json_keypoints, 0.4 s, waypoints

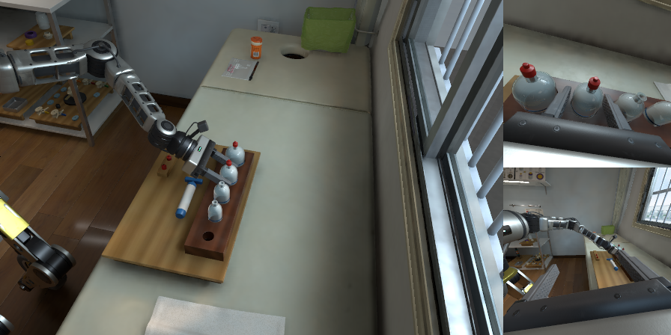R 423 -90 980, -17 98 -7, 95 18 25, 110. L 626 430 759, 85 20 -49, 23 -97 0, 58. Base. Camera 973 -232 1510, -28 66 -69, 90 43 5
{"right": {"points": [443.2, -207.6, 988.5, 361.4, -101.1, 964.1, 485.2, -78.0, 996.4]}, "left": {"points": [523.9, 406.3, 817.7, 635.0, 391.7, 759.6, 617.1, 468.2, 759.2]}, "base": [0.0, 0.0, 0.000]}

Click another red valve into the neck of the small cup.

{"right": {"points": [443.2, -207.7, 988.6, 361.5, -101.2, 964.3, 485.3, -78.1, 996.5]}, "left": {"points": [484.3, 400.6, 847.7, 591.9, 387.9, 782.8, 571.3, 463.7, 781.4]}, "base": [0.1, 0.0, 0.000]}
